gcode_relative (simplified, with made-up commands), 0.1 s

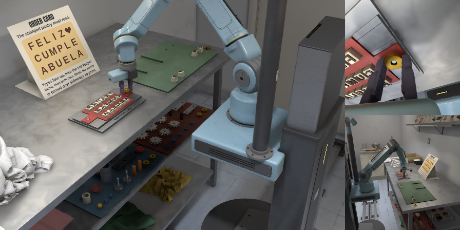R 505 138 889, 1 0 -100, -33 -94 0, 25. Base. Camera -457 1304 1739, 46 -70 -55, -84 -54 -1

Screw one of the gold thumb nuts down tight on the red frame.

G91 G1 X-0.9 Y0.1 Z0.1 A0.0 B0.0 C-2.9 S16.0
